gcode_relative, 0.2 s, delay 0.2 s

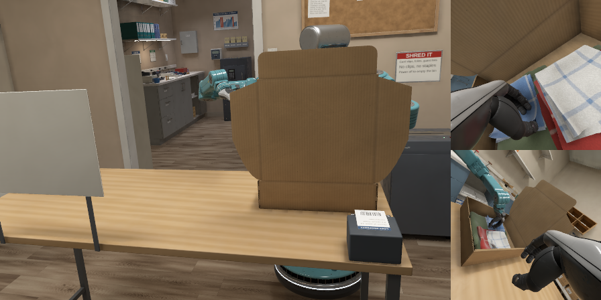R 374 -311 242, 21 16 -97, 76 59 26, 36, tips 15 22 124, 21 72 125, 4 72 125. L 521 44 33, -15 -5 -99, -94 -29 16, 25, tips 15 -27 124, 21 -67 125, 4 -68 125. Base. Camera 1844 25 536, -93 -25 -27, -24 97 -7

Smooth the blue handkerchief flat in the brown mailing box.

T1 G91 G1 X0.0 Y0.0 Z0.0 A0.0 B0.0 C0.0 S35.8
T2 G91 G1 X-4.2 Y-1.3 Z3.4 A-0.2 B0.8 C0.0 S40.6
T2 M100 (thumb) -0.1 2.4 0.0
T2 M100 (index) 0.0 -3.6 0.1
T2 M100 (middle) 0.0 -2.2 0.0
